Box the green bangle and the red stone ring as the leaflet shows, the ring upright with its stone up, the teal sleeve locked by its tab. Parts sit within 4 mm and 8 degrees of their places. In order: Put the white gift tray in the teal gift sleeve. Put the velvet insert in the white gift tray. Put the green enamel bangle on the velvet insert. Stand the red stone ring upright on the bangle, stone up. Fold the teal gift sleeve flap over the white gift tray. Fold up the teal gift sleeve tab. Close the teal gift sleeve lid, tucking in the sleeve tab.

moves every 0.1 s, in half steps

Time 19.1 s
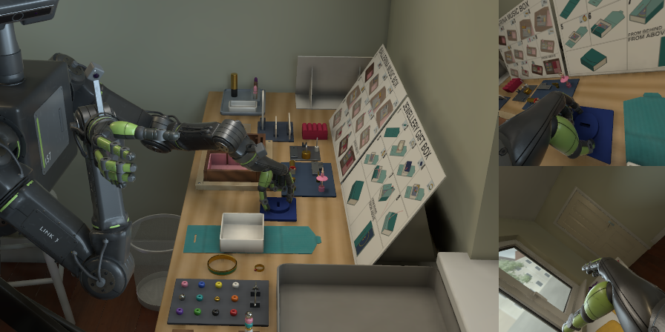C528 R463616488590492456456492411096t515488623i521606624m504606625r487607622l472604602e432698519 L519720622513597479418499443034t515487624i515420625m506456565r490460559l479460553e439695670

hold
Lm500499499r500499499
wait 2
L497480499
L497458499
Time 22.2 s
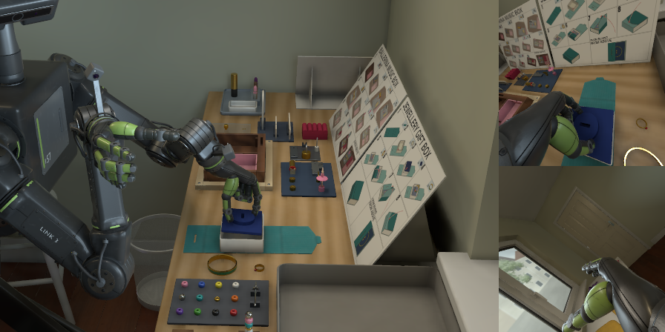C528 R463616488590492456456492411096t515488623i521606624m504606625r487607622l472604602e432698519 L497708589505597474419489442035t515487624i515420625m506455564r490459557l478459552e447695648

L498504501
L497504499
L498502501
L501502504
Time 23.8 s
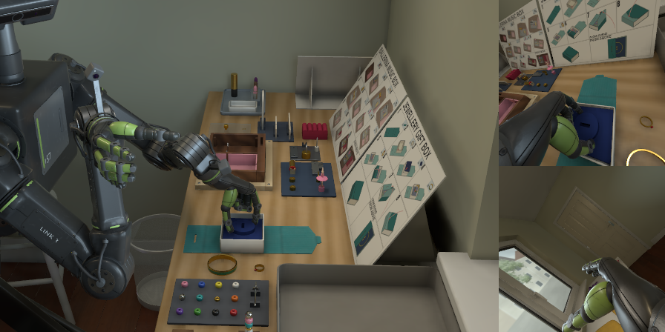C528 R463616488590492456456492411096t515488623i521606624m504606625r487607622l472604602e432698519 L497715589510597478419496442035t515487624i515420625m506455564r490459557l478459552e444697649

L496510500504500494500
L496510500
L497510499503500497500
L498508501
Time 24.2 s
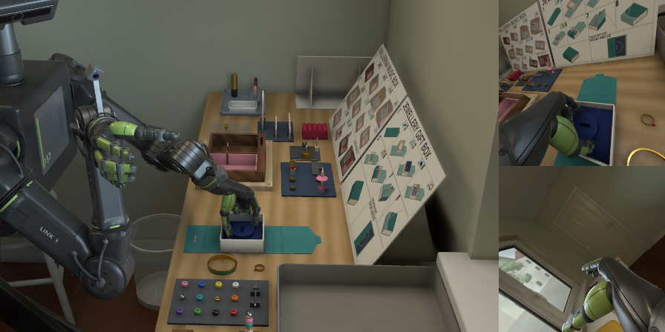C528 R463616488590492456456492411096t515488623i521606624m504606625r487607622l472604602e432698519 L497717588513597481419500442035t514487625i515420625m506455564r490458557l478459552e443698649

L498506501
L498504501
hold
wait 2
Rm500498500
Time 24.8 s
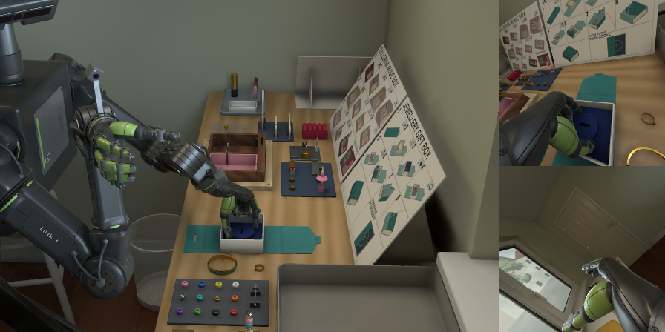C528 R463616488590492456456492411096t515488623i521606624m504606625r487607622l472604602e432698519 L497718588513597481419500442035t514487625i515420625m506455564r490458557l478459552e443699649

Ri498500500m500481499r500489501l500498501
Ri496500500m500456485r500458494l502476507 Lt501493499
Ri495500500m502444462r502436467l506446496
Rm502458456r503448447l507438468
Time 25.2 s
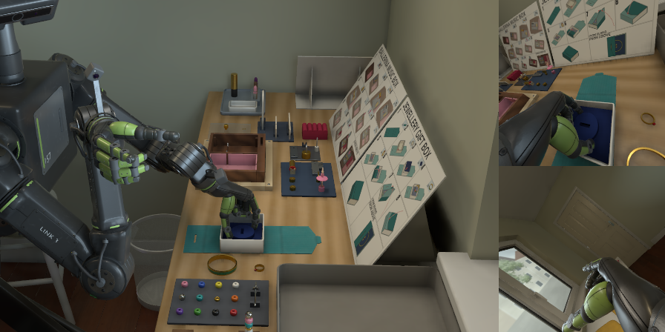C528 R463616488590492456456492411076t515488623i517605624m505553600r488551604l476564606e432698519 L497718588513597481419500442035t514487624i515420625m506455564r490458557l478459552e443699649

Ri498500500m502481468r502475456l504461454
Rl502488462
Rm500499493
Rt500501500i499499500m500500495r500501495l501501494 Lt501494500
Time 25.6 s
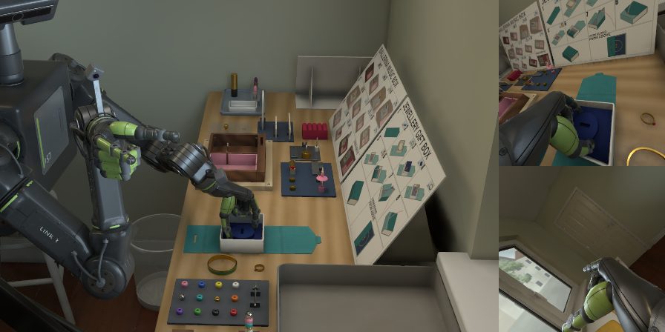C528 R463616488590492456456492411072t515488623i516605624m506543577r490539571l479539561e432698519 L497718588513597481419500442035t514487624i515420625m506455564r490458557l478459552e443699649

R509506496t500511501i499489501l500500498e493506486 Lt500497500i500503500
R526516488t500510503i500490503m500500498r500501496l500500498e478514463 Lt500501500i500499500
R548532475t500508501i500493501m501500500l500499500e462520444 L498486501t500502500i500497500
R568546466t500508501i500492501m500500499l500500499e454528451 L498466501t500504500i500496500
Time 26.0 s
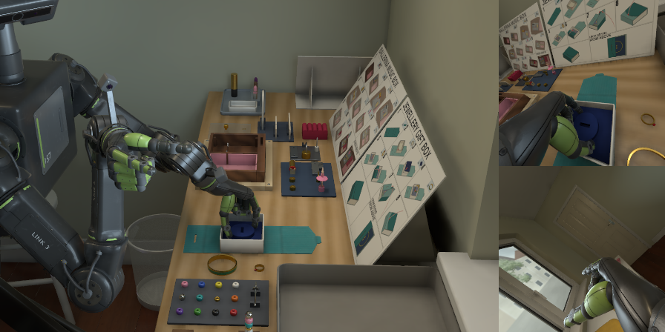C528 R471621484589492456456492411058t515497625i515595627m506544574r490540566l479539559e428700512 L497717589513597481419500442037t514489624i515418625m506455564r490458557l478459552e443699649

R574564475496492508500t501520501i501480501m500500497r500500497l500501498e448536470 L499448503499502498500t500506500i500494500m500501503r500500502l500500502
R568578498494482519500t501530499i502473498l501500497e443540485 L501436508m500501506r500502503l501502503
R548584531492472529500t501525498i502476497m500500497r500500497l501501497e440538488 L505438537493510494500m500501507r501503504l500501505
R524582559490464536500t499485498i499518498m500500503r500500502l500499502e440534488 L510448573487522488500t501501500m500500506r501502504e486488595
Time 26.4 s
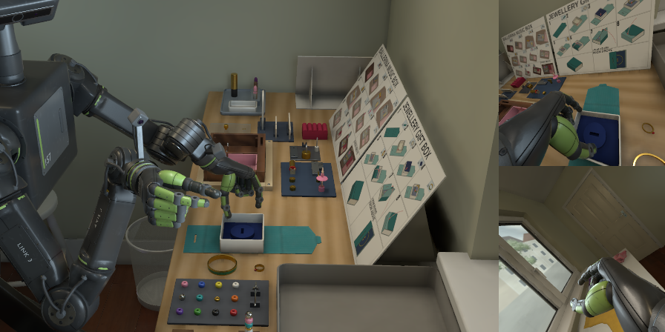C528 R485639486595505471472482406014t516526625i517566626m506544571r490540563l479540556e416708507 L498704593515596477416501447045t514494624i515412625m506457570r490460561l478461556e446695651

R508578578488460543500t499497499i498506499m500500502r500500502l500500502e446528488 L513458602484530485500m500500504r500501503l500500503e463490636
R500574585487458545500t499485499i498515499m500500502e455520489 L514460612482534481500m500500503r500500502
R497574584487458545500t500487499i500512499m500500501r500500501l500500501e463514488 L516460611482534481500t500499500r500500502l500500502
R499572584487458545500i500516499e474508488 L515458610480534482500
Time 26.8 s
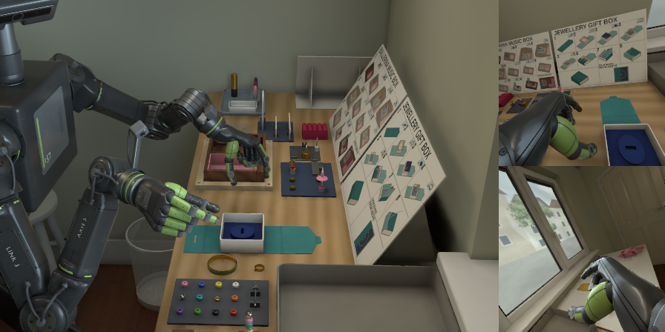C528 R485657505594535498509470405045t515506625i515588626m506543574r490540566l478539559e406713505 L502696616519590460405507469045t515494624i515412625m506457574r490461564l478461558e435692681

R501574583487458545500e484504491 L516460605480534482500r500500502l501500501
R501574583487458545500e493502494 L513462598483532483500r500499502
R501576583487458545500e504500499 L512468579486524486500
R504574584489458545500e511496502 L508476557489516489500
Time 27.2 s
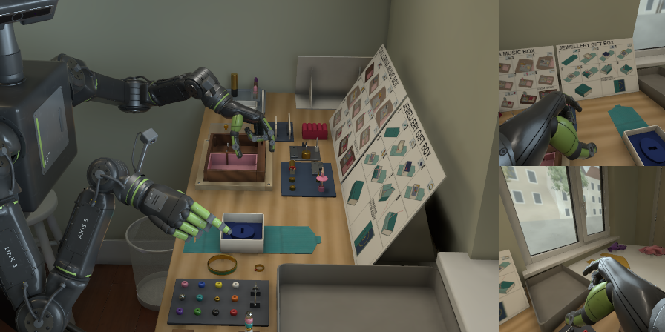C528 R485675525574564520548470417055t515499625i515595625m506543574r490540566l478539559e404714504 L504688634519582446402515488044t515494624i515412625m506457574r490460566l479461559e418682703

R504574584489458545500e518494508 L506486532493510494500
R503574582489458545500e525494514
R506576583488458543500e530494517
R506576585488458543500e537486512
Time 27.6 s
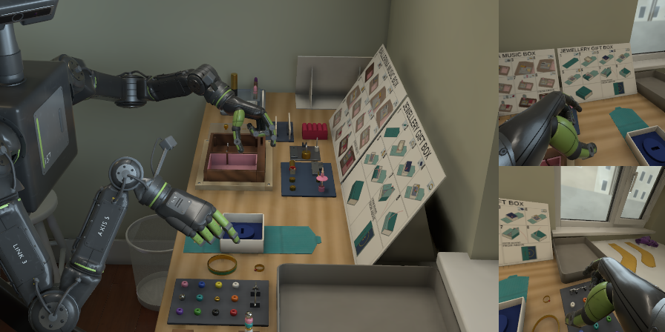C528 R485693544541586531578484440055t515499625i515595625m506543574r490540566l478539559e409713506 L505687637519581444402516491044t515494624i515412625m506457574r490460566l479461559e415679706

R504574580489464540500e534486517
R506570573491470533500
R507562557494478524500
R505546537
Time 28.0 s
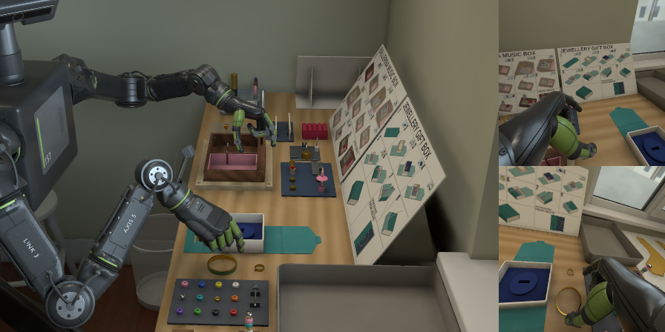C528 R486708558515594530590500457055t515499625i515595625m506543574r490540566l478539559e414711511 L505687637519581444402516490044t515494624i515412625m506457574r490460566l479461559e415679706

R503528518
hold
hold
hold
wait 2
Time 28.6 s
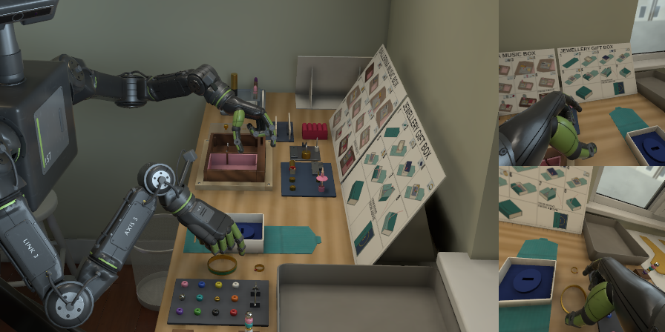C528 R486710560515594531590500457055t515499625i515595625m506543574r490540566l478539559e413712512 L505687637519581444402516490044t515494624i515412625m506457574r490460566l479461559e415679706

R497496497
L499496496
R499496496
hold
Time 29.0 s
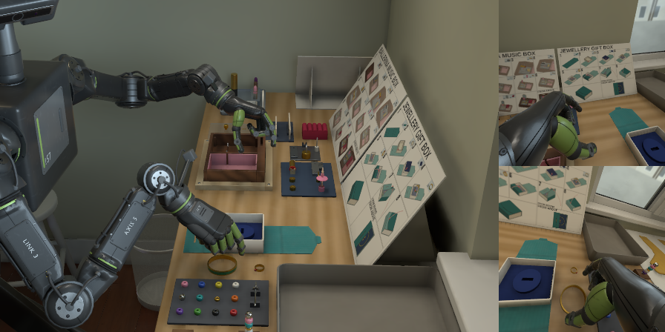C528 R486710560515594531590500457055t515499625i515595625m506543574r490540566l478539559e413712512 L505687637519581444402516490044t515494624i515412625m506457574r490460566l479461559e415679706

L497498499
R497504499
R496524500501500502500
R496544500501502504500
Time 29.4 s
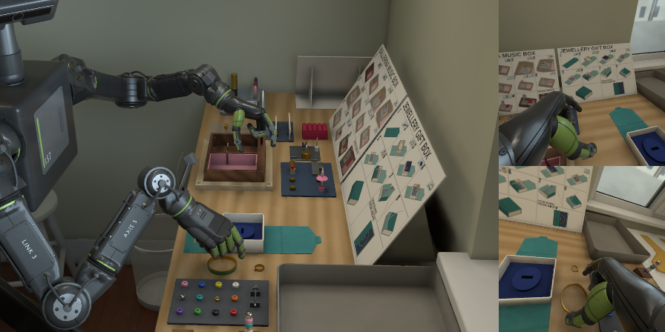C528 R486713560514594531590501457055t515499625i515595625m506543574r490540566l478539559e412713512 L505687637519581444402516490044t515494624i515412625m506457574r490460566l479461559e415679706

R496550500
R497542499
R497524499
hold
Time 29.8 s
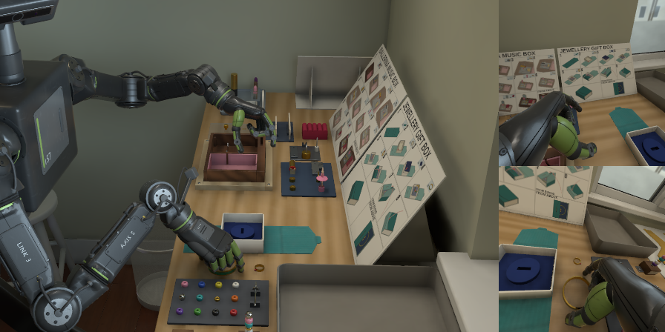C528 R486721560514594531590502456055t515499625i515595625m506543574r490540566l478539559e407715512 L505687637519581444402516490044t515494624i515412625m506457574r490460566l479461559e415679706

hold
Ri500497501
Rt500511500i500487501
Ri500488500
Rt500510500
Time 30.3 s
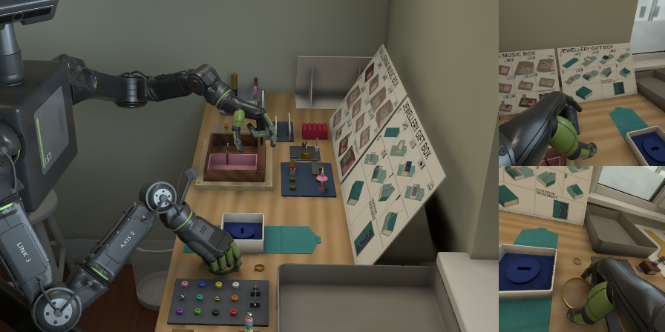C528 R486721560514594531590501456042t515507625i515584626m506543574r490540566l478539559e407715512 L505687637519581444402516490044t515494624i515412625m506457574r490460566l479461559e415679706

Rt500499500i500501500l501500500
Rt500503500i501497500m500500498r500501498l501500499
Rt500508500i501492500m500500497r500500497l501500497
Rt500509500i501491500m500500497
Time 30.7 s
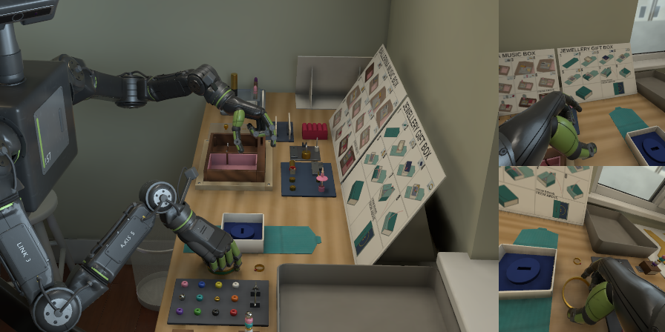C528 R486721560514594531590501456041t515508625i515584625m506544572r490540564l479539557e407715512 L505687637519581444402516490044t515494624i515412625m506457574r490460566l479461559e415679706

Rt501512499i501489499m500500497r500500497
Rm500500497r500500497l501501498
Rm500500497l501501498
Ri500489499m500500497r500500497l500501498
R497486499m500500497l500500498
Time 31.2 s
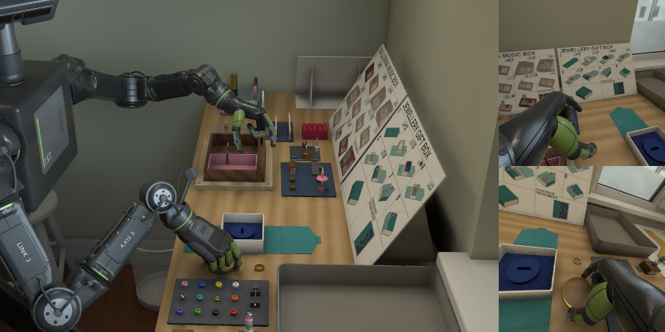C528 R486721560514594531590501456040t515508624i515584625m506544568r490540560l479540554e407715512 L505687637519581444402516490044t515494624i515412625m506457574r490460566l479461559e415679706

R497468499
R503450507500504500500i501489500m500500497r500501497l500501498e536484510
R508438521500508500500e560470512
R518450547500518500500e577458523
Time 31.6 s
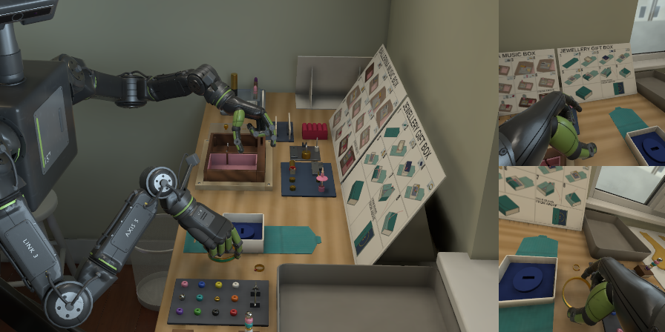C528 R486712562515594531588501453040t515508624i515584625m506544564r490541557l479541552e414712513 L505687637519581444402516490044t515494624i515412625m506457574r490460566l479461559e415679706

R529478577500528500500m500501498r500501499l500501499e573462558
R534496592500532500500e557472590
R532500591500532500500e545474596
R525498572500526500500r499501499e539468571
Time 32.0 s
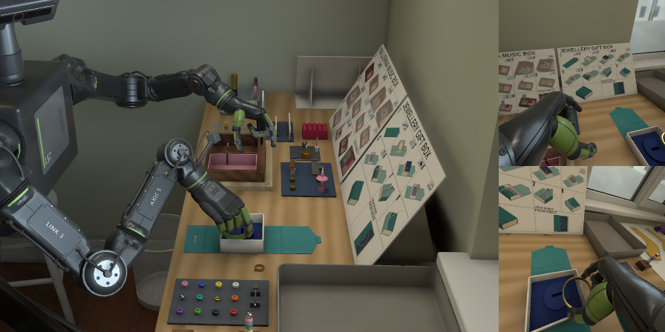C528 R494710580520594526576502435041t515508624i515584626m506545563r490542557l478542551e427705529 L505687637519581444402516490044t515494624i515412625m506457574r490460566l479461559e415679706

R516498549500518500500e533466541
R509498524500510500500e522476519
R503498507e509490507
hold
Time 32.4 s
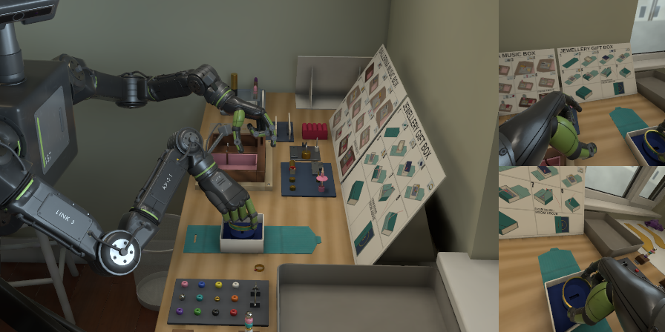C528 R497710587523594524570501429041t515508624i515584626m506545562r490542556l478542551e432700535 L505687637519581444402516490044t515494624i515412625m506457574r490460566l479461559e415679706

hold
R497500499
R498510501502502499500e503498490
R496520501e504498483
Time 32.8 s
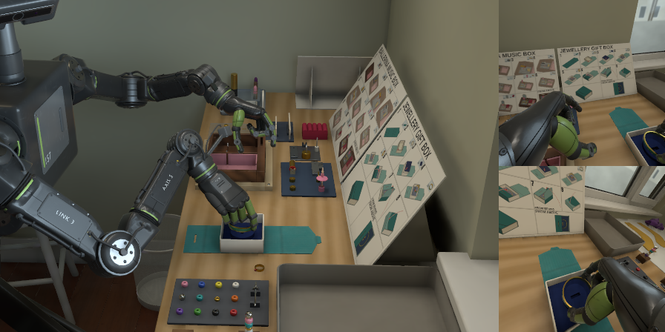C528 R496711588523594525569502428041t515508624i515584626m506545562r490542556l478542551e432700534 L505687637519581444402516490044t515494624i515412625m506457574r490460566l479461559e415679706

R496520500501500497500e501500487
R497516497
R497512499
R497512499
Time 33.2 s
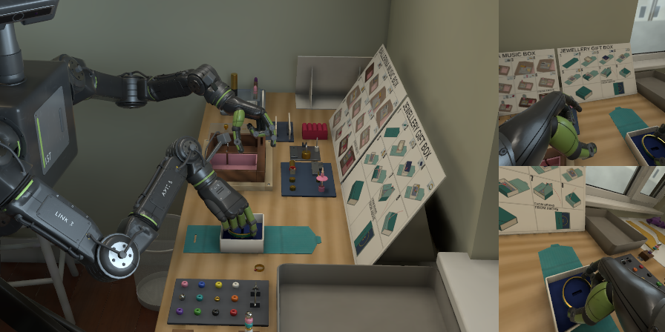C528 R496715588524594525570501428041t515508624i515584626m506545562r490542556l478542551e432700532 L505687637519581444402516490044t515494624i515412625m506457574r490460566l479461559e415679706

R499512498
R499510498
R497506499
hold
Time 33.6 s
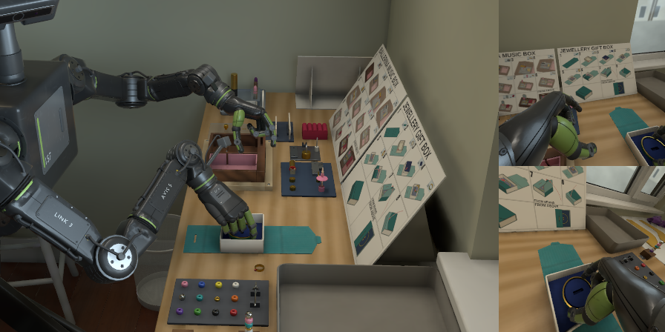C528 R496718588524594525570501428041t515508624i515584626m506545562r490542556l478542551e431701532 L505687637519581444402516490044t515494624i515412625m506457574r490460566l479461559e415679706

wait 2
Rt500506500i500494500
Rt500501500i500499500
Rt500498500i500502500
Rt500496500i500504500
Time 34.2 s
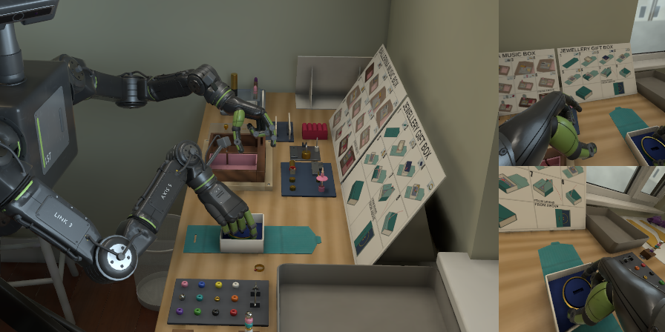C528 R496718588524594525570501428043t515507624i515585626m506545562r490542556l478542551e431701532 L505687637519581444402516490044t515494624i515412625m506457574r490460566l479461559e415679706

Rt500494500i500507500m500499503r500499502l500499501
Rm500499506r501497503l500500503
Rt500498500i500503500r500499506l500499504
Rm500500506r500499504l501497504
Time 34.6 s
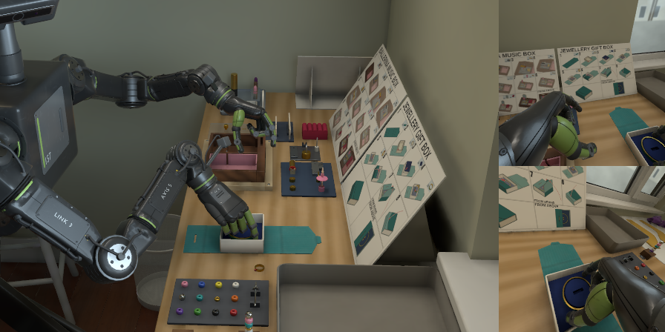C528 R496717588524594525570501428050t515502624i515591626m506544568r490540560l478541554e431701532 L505687637519581444402516490044t515494624i515412625m506457574r490460566l479461559e415679706

R499488498m500500506r500500503l501498505
R499468498m500500505r500500502e515484501
R498450494501498502500m500500503r500500502e527468488
R497442486501492504500r500500502l500500502e530466476
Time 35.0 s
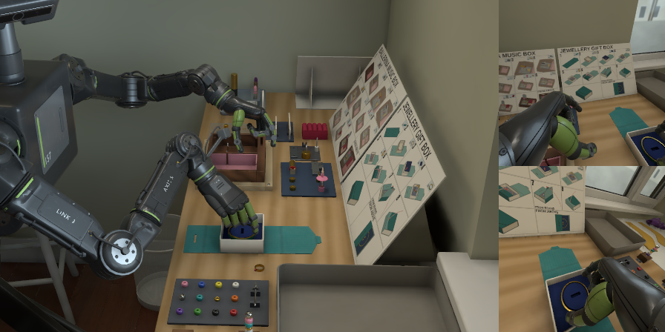C528 R496710587523594525571502429050t515502624i515591626m506543574r490540563l479539558e434698531 L505687637519581444402516490044t515494624i515412625m506457574r490460566l479461559e415679706

R495450470504476505500r500500502e516478451
R492468450507458508500r500500502e507478405
R490484433509446512500e497472377
R487492426510442515500e482478383
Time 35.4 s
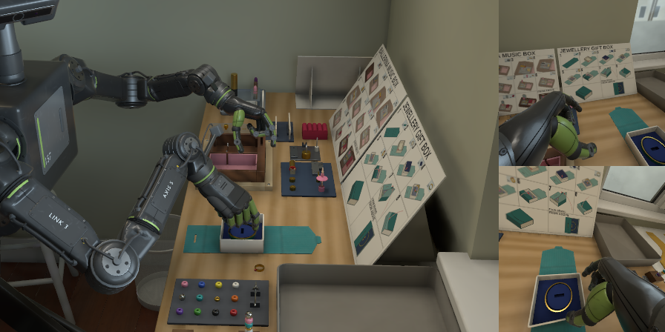C528 R494705576507594534589510455050t515502624i515591626m506543574r490540566l478539560e436692513 L505687637519581444402516491044t515494624i515412625m506457574r490460566l479461559e415679706

R492504428509450512500
R502522431505468507500
R508534441503484503500
R509532456503494501500
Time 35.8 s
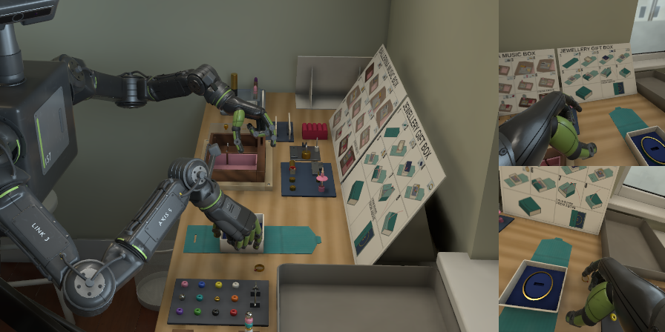C528 R494710563494592538596516475050t515502624i515591626m506543574r490540566l478539560e429692497 L505687637519581444402516490044t515494624i515412625m506457574r490460566l479461559e415679706

R507522472501498502500
R502508489
hold
hold
hold
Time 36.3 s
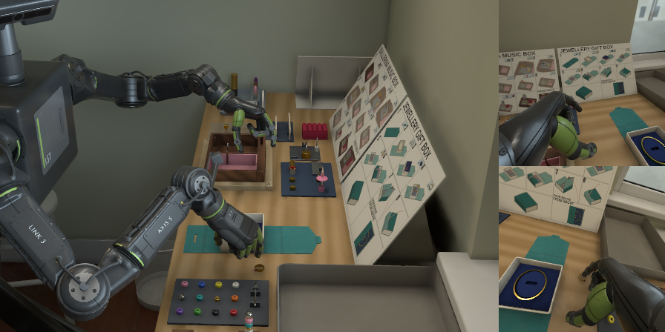C528 R495712561493592538596517476050t515502624i515591626m506543574r490540566l478539560e427693495 L505687637519581444402516490044t515494624i515412625m506457574r490460566l479461559e415679706

R500514496497500499500
R502528495
R503532497498500501500
R504524499
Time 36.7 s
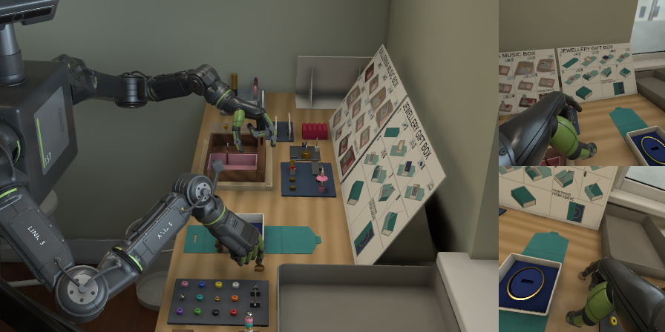C528 R496717561493593537596516476050t515502624i515591626m506543574r490540566l478539560e425694495 L505687637519581444402516490044t515494624i515412625m506457574r490460566l479461559e415679706

R514512503
R529502508
R539498513
R544498515
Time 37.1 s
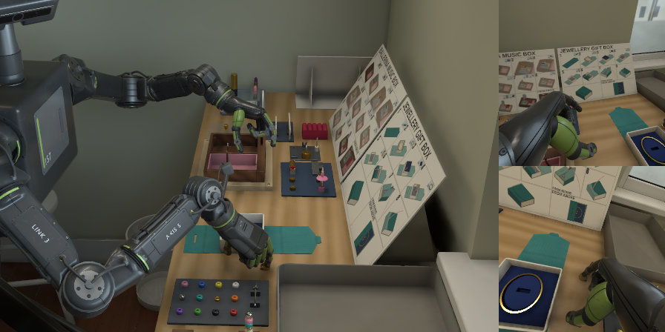C528 R502719562493593536596517476050t515502624i515591626m506543574r490540566l478539560e428694499 L505687637519581444402516490044t515494624i515412625m506457574r490460566l479461559e415679706

R544498515
R544496514
R539496513
R531494510
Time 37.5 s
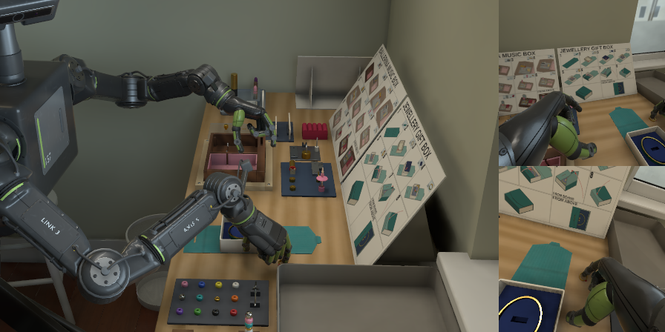C528 R511719566493593536596517476050t515502624i515591626m506543574r490540566l478539560e434691505 L505687637519581444402516490044t515494624i515412625m506457574r490460566l479461559e415679706

R512486504
R497474497
R492460495
R494454496e512478493
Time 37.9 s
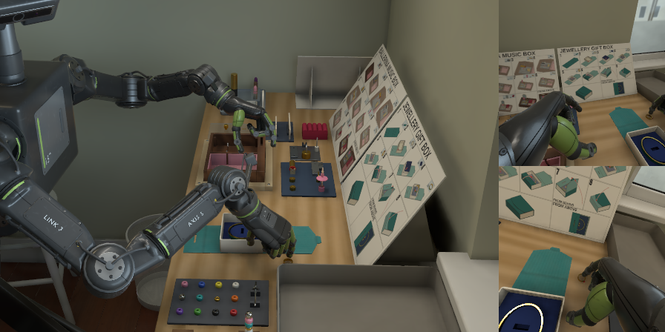C528 R513714566493593536596516476050t515502624i515591626m506543574r490540566l478539560e436689506 L505687637519581444402516490044t515494624i515412625m506457574r490460566l479461559e415679706

R497458499
R497470499
R498482501
hold
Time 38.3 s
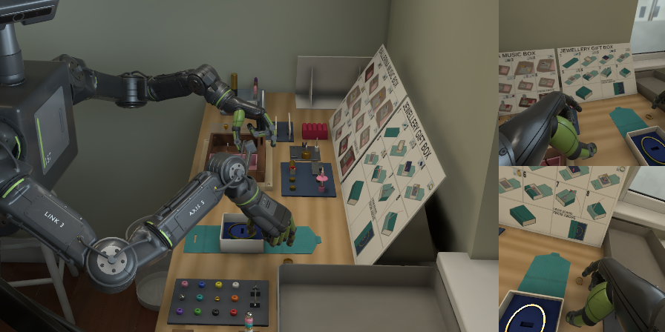C528 R512708566494593536596516475050t515502624i515591626m506543574r490540566l478539560e438686505 L505687637519581444402516490044t515494624i515412625m506457574r490460566l479461559e415679706

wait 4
Rt500498500i500502500
Rt500494500i500507500
Rt500489500i500511499
Rt500488499i500511498
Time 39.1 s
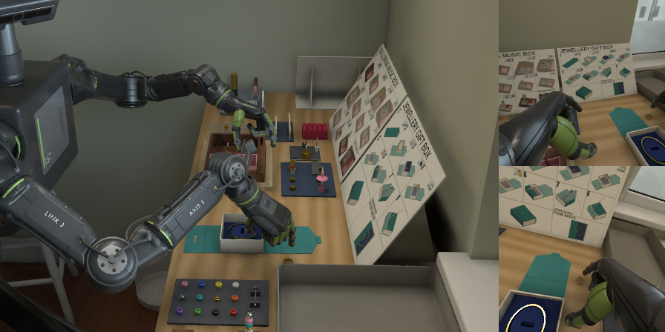C528 R512708566493593536596516475060t515496624i515598625m506543574r490540566l478539560e438686505 L505687637519581444402516490044t515494624i515412625m506457574r490460566l479461559e415679706

hold
Rt500496499
hold
hold
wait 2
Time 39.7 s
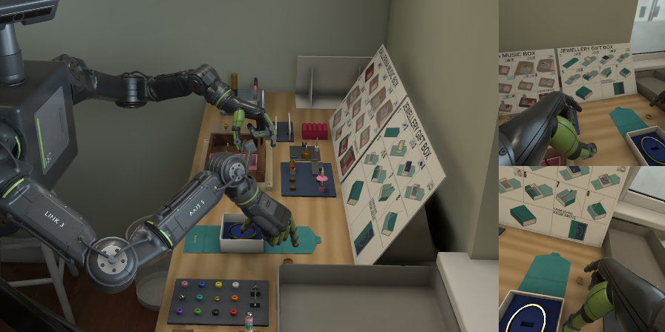C528 R512708566493593536596516475071t515488623i515605624m506543574r490540566l478539560e438686505 L505687637519581444402516490044t515494624i515412625m506457574r490460566l479461559e415679706

R499498496501506497500t500503501i500495501
R500500494502512495500t500511501i500483498
R502502493502516493500t500511501i500483497
R504502492504520492500t500512500i500486490
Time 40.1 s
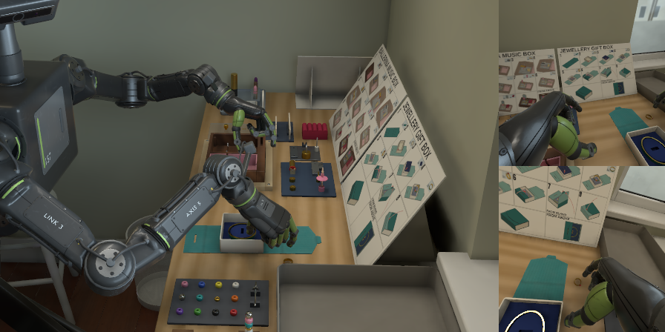C528 R513708565500593538593513467052t515498624i515588622m506543574r490540566l478539560e437687505 L505687637519581444402516490044t515494624i515412625m506457574r490460566l479461559e415679706

R505502492505526490500t500509496i501487485
R505504492504530488500t500511490i501489487
R505504492503532486500t501512483i502490492
R505506490505534485500t501510485i501496498
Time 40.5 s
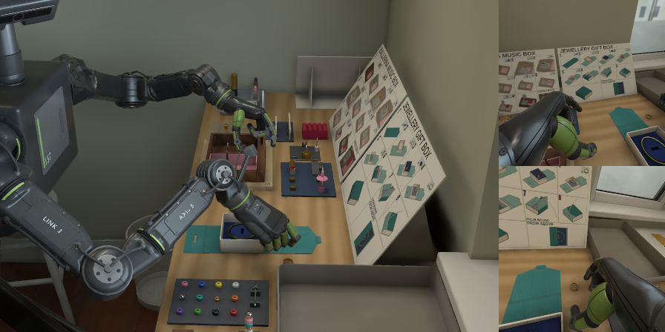C528 R516709564517591539584506447030t516513612i516574607m506543574r490540566l478539560e435691506 L505687637519581444402516490044t515494624i515412625m506457574r490460566l479461559e415679706

R505506490504534483500t501511491i501495500
R507508491505534485500t499501500i500498500
R507508491505534485500t500506499i501491498m500500498r500501498l501500498
R505512492504530488500i500499500m500500501r500500501l501500500
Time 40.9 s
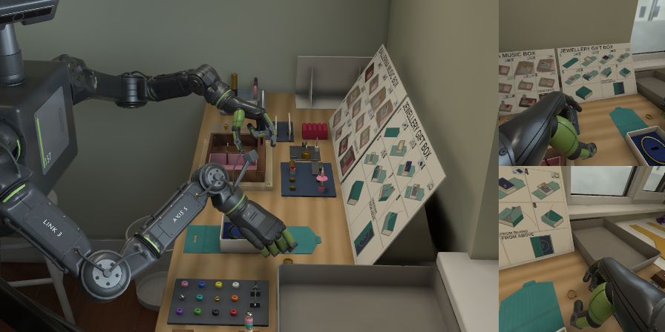C528 R518711562537586535569501428020t516520607i517567607m506543573r490540565l479539559e432696510 L505687637519581444402516490044t515494624i515412625m506457574r490460566l479461559e415679706

R502522495503520490500m500500501r500500501e493512511
R500530496500512496500l500500501
R499526496
R499518498
